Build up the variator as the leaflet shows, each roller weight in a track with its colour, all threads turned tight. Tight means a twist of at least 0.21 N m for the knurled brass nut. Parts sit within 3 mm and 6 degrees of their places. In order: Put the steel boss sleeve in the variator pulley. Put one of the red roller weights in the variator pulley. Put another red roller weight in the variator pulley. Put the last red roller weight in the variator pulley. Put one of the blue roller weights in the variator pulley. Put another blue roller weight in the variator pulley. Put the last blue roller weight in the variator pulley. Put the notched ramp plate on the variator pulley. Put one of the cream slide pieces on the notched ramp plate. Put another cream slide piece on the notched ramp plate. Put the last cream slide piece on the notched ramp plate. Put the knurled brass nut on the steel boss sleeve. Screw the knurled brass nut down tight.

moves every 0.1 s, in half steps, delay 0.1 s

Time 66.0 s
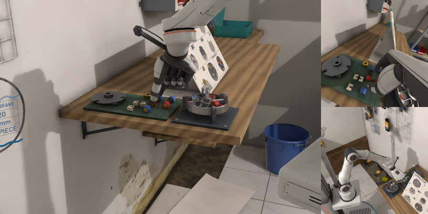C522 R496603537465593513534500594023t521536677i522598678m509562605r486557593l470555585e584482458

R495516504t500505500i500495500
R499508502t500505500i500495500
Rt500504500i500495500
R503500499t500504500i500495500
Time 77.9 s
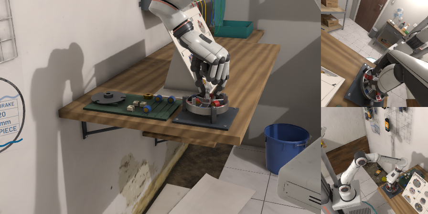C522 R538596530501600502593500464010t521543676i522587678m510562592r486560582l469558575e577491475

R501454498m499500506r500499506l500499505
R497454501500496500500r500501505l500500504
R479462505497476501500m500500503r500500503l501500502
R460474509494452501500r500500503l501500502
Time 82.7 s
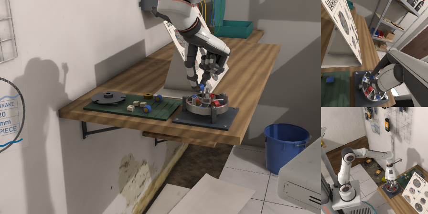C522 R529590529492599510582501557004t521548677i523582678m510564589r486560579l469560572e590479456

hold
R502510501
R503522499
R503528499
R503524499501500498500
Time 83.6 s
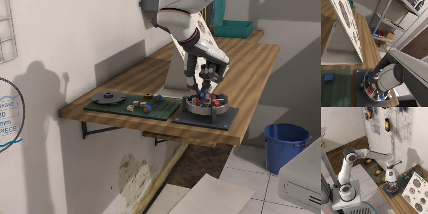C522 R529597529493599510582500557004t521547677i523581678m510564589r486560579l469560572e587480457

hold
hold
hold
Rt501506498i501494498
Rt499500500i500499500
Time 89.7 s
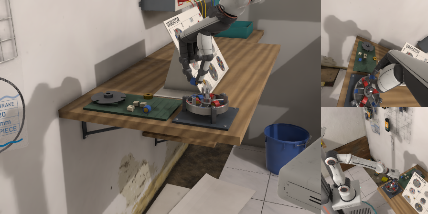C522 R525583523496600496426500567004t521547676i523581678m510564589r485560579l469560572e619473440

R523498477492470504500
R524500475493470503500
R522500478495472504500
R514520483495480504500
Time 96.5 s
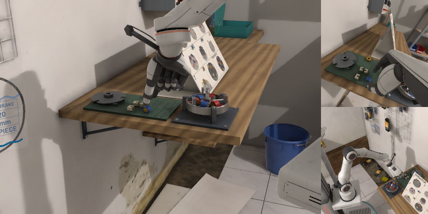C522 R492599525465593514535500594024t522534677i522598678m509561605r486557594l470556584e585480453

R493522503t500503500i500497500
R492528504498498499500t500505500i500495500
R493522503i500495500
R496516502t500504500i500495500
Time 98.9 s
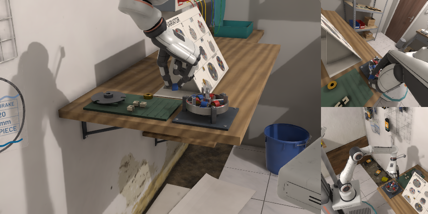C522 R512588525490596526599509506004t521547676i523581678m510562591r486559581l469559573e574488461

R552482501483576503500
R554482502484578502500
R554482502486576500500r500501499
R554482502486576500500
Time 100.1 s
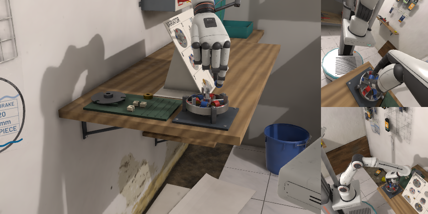C522 R543587525506600500508500400005t521547676i523581678m510564589r486561579l469560572e589487480

hold
R504498498500500500500
hold
hold
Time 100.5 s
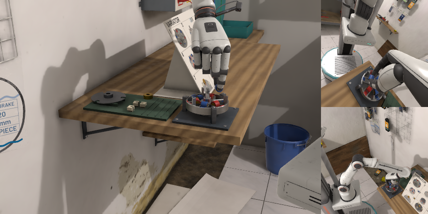C522 R543589525505600500507499400005t521547676i523581678m510564589r486561579l469560572e589488480

hold
R501512498
R499524497502498501500
R499528497
R501524498500498500500
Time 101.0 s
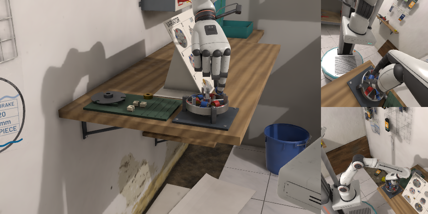C522 R543592524505600500508500400005t521547676i523581678m510564589r486561579l469560572e589488480

R503520499500498500500
R501516498
R502510497502498501500
R502506497
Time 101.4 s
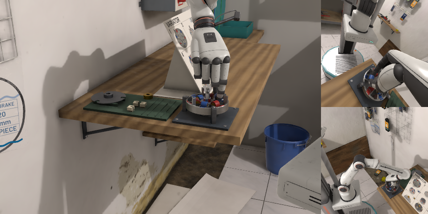C522 R543597524506600500509500400005t521547676i523581678m510564589r486561579l469560572e587489482

R501502498
hold
hold
Rt503512497
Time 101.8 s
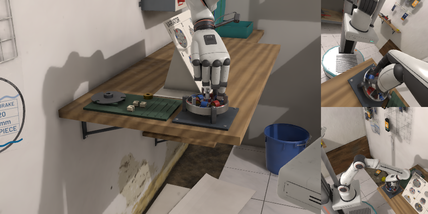C522 R543598524505600501510501400005t521547676i523581678m510564589r486561579l469560572e587489482

Rt502509498i501491497
Rt500503499i500497499
Rt499500500i500501500
R501498498499500497500t500499500i500501500
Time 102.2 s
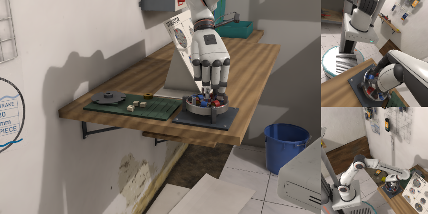C522 R543598524505600501510501400005t521547676i522582678m510564589r486561579l469560572e587489482

Rt500498500i500502500
Rt500498500i500502500
R501498498t500497500i500503500
R501492498501500498500i499502500
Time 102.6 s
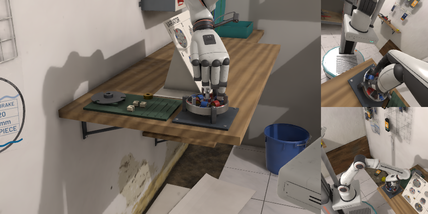C522 R543598524507600501510500400009t521545676i523584678m510564589r486561579l469560572e587490482

R501484498i499502500
R501474498
R503464499499500497500t500502500i500503500m500497505r500500504l501497504
R502456501m500499505r500498506l500498504
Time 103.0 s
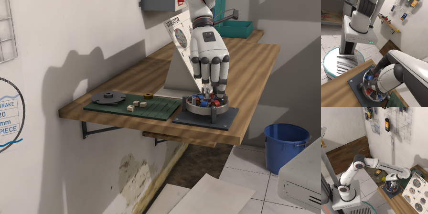C522 R543595524507600501510500400012t521542676i522586678m510564589r486561579l469560572e587489481

R500454500m499499510r500497510l501498507
R501454498500500500500m499500506
R501460498r499501505
R501476498m500500503r500500503l500500502
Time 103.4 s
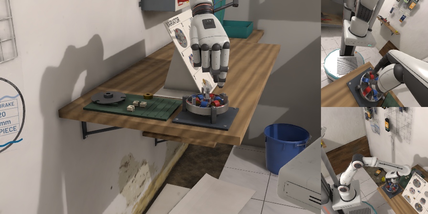C522 R543585524508600501510500400010t521544676i522589678m509562599r486558590l469557580e589487479

Rl500500502
Rm500500503r500499502l500500502
R503498499m500500503l501500502
Rm500500503
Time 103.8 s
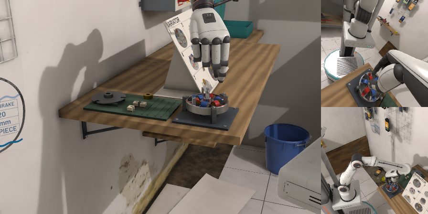C522 R543582524508600501510500400010t521544676i522589678m509562602r486557593l469556583e589487478

Rt500494502i499508502
Rt500476504i498528504
Rt500459502i498544501
Rt501455498i500541496l500499501
Rt501467495i502529494
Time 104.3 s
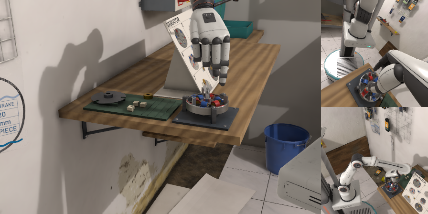C522 R543582524508600501510500400051t521519680i520620682m509562605r486557593l470556583e589487478

Rt500481496i501515496
hold
hold
hold
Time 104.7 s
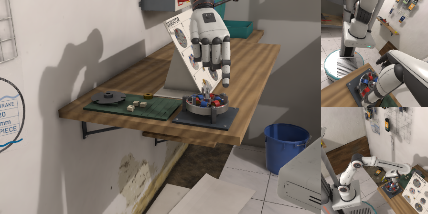C522 R543582524508600501510500400100t521484675i521649676m509562605r486557594l469555584e589487478

R498470499500496500500t500507501i500497501
R489444502502488501500t500513502i500492502
R461460512505466503500t500515501i500487502
R432494519510440507500t500512500i500485501
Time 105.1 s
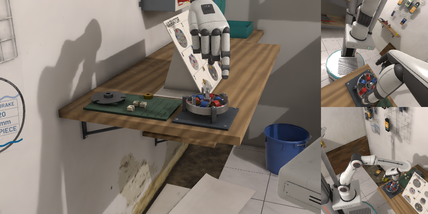C522 R541575525507600503517501401086t522495677i521642678m509562605r486557594l469555584e589486477

R417518524517428511500t500510500i500489500
R419524523522428514500t500512500i500490500
R422524522527428518500t500513500i500490500
R424524524530430520500t500511500i500489500
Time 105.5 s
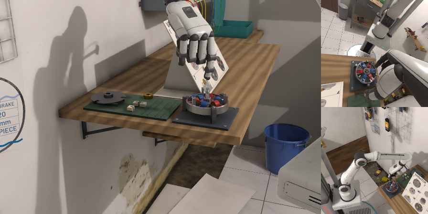C522 R522579531494599515563516424062t522510677i521625678m509562605r486557594l469555584e579491477

R424522524530434516500t500508498i500490500
R420524526531434511500t500508493i500489492
R417526526528436505500t500509485i500489485
R420524526525438495500t500507486i502489480
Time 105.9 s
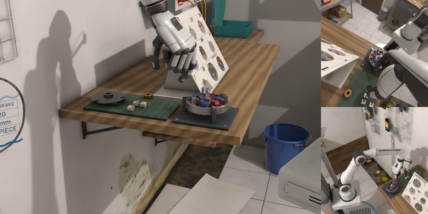C522 R504584537474592528589535469040t522524672i522609673m509562605r486557594l469555584e574490470

R422524527522434486500i501497491
R419524527516430477500t502505492i501497494
R421522529510430471500
R421522529507430468500
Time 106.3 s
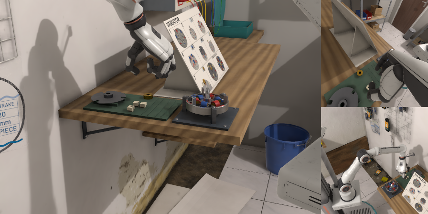C522 R486590543473593525595522520029t523532657i523601657m509562605r486557594l469555584e563498469

R418524529503428471500t501501499i500499500
R417526531501426474500t500501500
R416526532497424479500
R418526532496426485500
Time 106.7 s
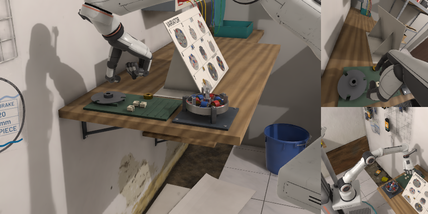C522 R468596548485598513573502568026t524534655i523599657m509562605r486557594l469555584e551512471

R436532527499444494500
R456536519500462500500
R476524510501478503500
R491506506502492504500
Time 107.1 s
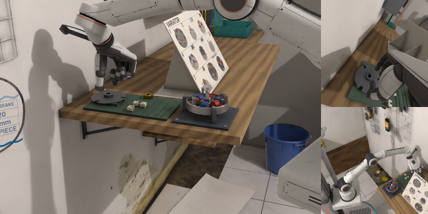C522 R456603553489599505543500590025t524534655i523599657m509562605r486557594l469555584e546521474

R501498503
hold
hold
hold
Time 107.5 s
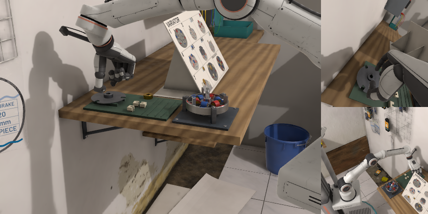C522 R455603553487599506541500591025t524534655i523599657m509562605r486557594l469555584e546521474

hold
R503496502
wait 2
R503498499
hold
R503500499
R502512501
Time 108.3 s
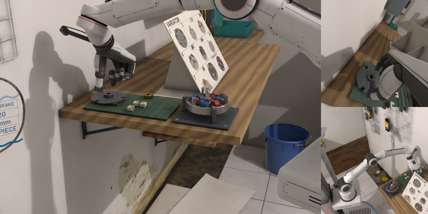C522 R455603553487599506541500591025t524534655i523599657m509562605r486557594l469555584e546521474

R502526504t500504500i500497500
R501530506t501506500i501495500
R501526506i501495500
R502518504i500495500
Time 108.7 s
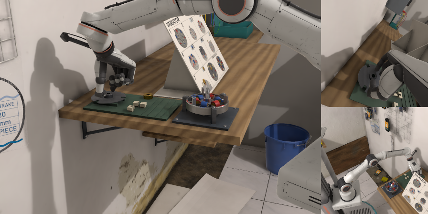C522 R455609554488599506541500591019t524538655i524595657m509562605r486557594l469555584e545523475

R502512501t500502500i500495500
R503506499i501495500
Rt500502500i500498500m500500501
Rt500500499i500498499
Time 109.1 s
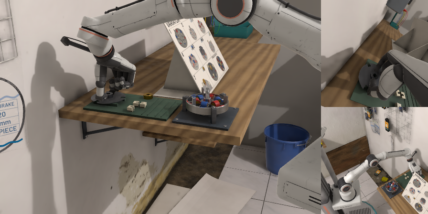C522 R455611555487599506541500591014t524541655i525590657m509562605r486557594l469555584e545524475

Rt500504498i501494497m500500497r500500497l501500498
Rt501508497i502490496m500499495r500500496l501501496
Rt501510497i502490496r500500496
R503496499t501511497i502489496m500500495r500500496l501501496
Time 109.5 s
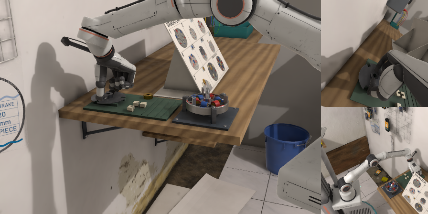C522 R455612555487599506541500591012t525541654i525588656m509561601r486557590l470556581e545524475

R503490499m500500495r500500496l501501497
R503480499m500500496r500501496l501501497
R507458500500502500500t501511496m500500496r500501496l500501497
R518438495m500500496r500501496l500501497
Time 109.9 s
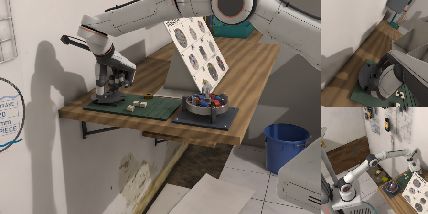C522 R455609554488599506542500591012t524542655i525588656m509561596r486558585l470558577e545524475

R544440484499502502500m500500496r500501496l500501497
R571454473500504500500m500501497l500501497
R591464465500506500500m500502498r499502498
R603470458500508500500
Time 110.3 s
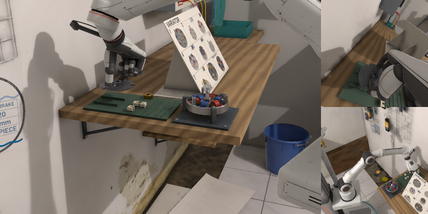C522 R466598550487599506544500590012t524542655i525588657m509562591r486559581l469559573e553510472

R612472455498510499500m500502498r499502498
R618472454499508497500
R618472454499508497500
R618474454498508496500
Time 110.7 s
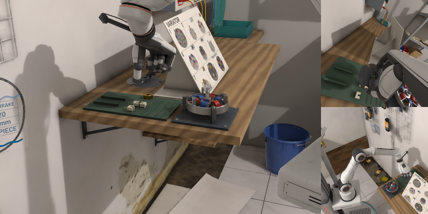C522 R493592539486599508550500587013t524542655i525588657m509564589r485561579l469559572e575487462

R621472453498510496500
R621472453499510497500
R617472455499508497500
R615472454498508496500
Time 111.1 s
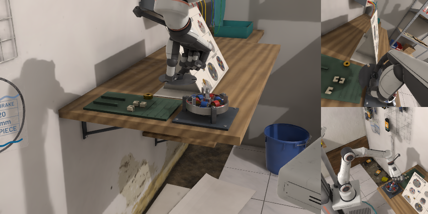C522 R516587530487599509554500584013t524542655i525588657m509564589r485561579l469559572e590479454

R602480460498508496500
R578494470498506496500
R547504484498504496500
R522502493
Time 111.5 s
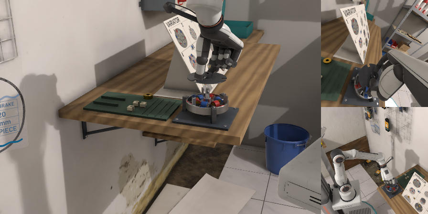C522 R536585522488599509558500581013t524542655i525588657m509564589r485561579l469559572e610474445

R507498497
hold
R502498501
hold
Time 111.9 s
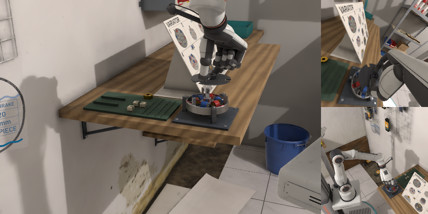C522 R537585522489599508558500581013t524542655i525588657m509564589r485561579l469559572e610474445

hold
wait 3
R500498500
hold
hold
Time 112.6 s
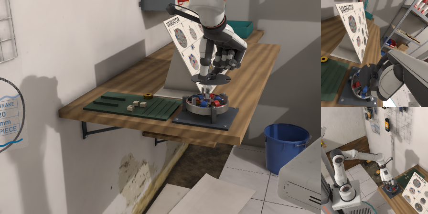C522 R537585522489599508559500581013t524542655i525588657m509564589r485561579l469559572e610474445

R501498498
Rt502511496
R500500500
R495514504501504503500
R491530506501506503500
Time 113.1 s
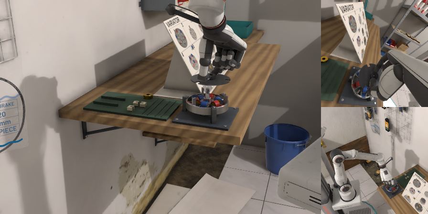C522 R537586522489599508558500581013t525542655i525588657m509564589r485561579l469559572e609474445

R492532504500506500500
R496524502500502500500
R500522500
R503524499
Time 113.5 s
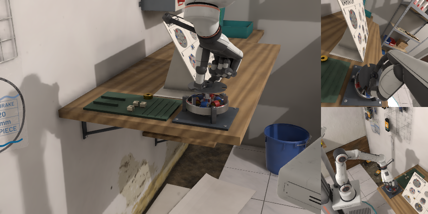C522 R535592523489599509561500579013t525542655i525588657m509564589r485561579l469559572e604475448

R503528499
R503526499
R503516499
hold
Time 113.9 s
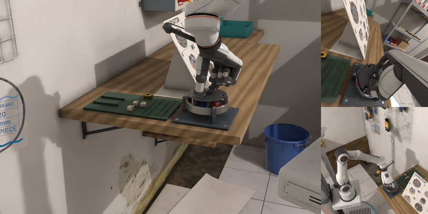C522 R535599523489599509561500579013t525542654i525588657m509564589r485561579l469559572e600475450

R502500501
hold
hold
R501496498
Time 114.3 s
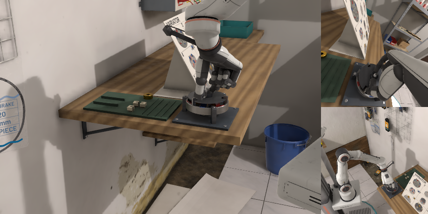C522 R535600523489599509561500579013t525542655i525588657m509564589r485561579l469559572e600476450

hold
hold
hold
R503498499500498500500
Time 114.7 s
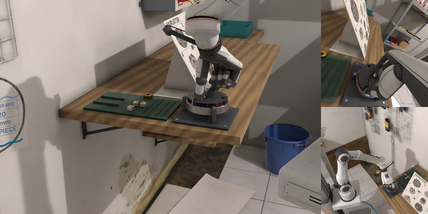C522 R535600523488599509561500579013t525542655i525588657m509564589r485561579l469559572e600475450

hold
R503500499
hold
R502502501t502508497i501492497
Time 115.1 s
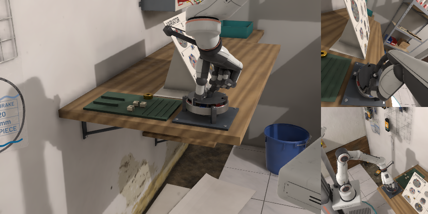C522 R535600523488599509561500580013t525542655i525588657m509564589r485561579l469559572e600475450

Rt500503499i500497499
R501500498502500501500t500499500i500501500
Ri500501500
R503500499t500498500i500502500
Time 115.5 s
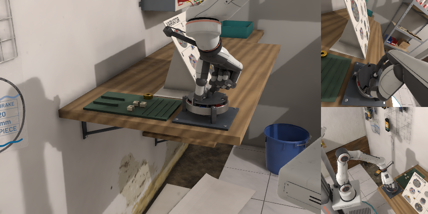C522 R535600523488599509560500580015t525541655i525590657m509564589r485561579l469559572e600475450

R503500499501500503500t500497500i500502500
R503496499t499494500i499507500m500499503r500499502l500499502
R503490499t498493500i499508499m500499508r501496504
R502480501502500501500t499502500i499500499m500498516r500497514l501497512
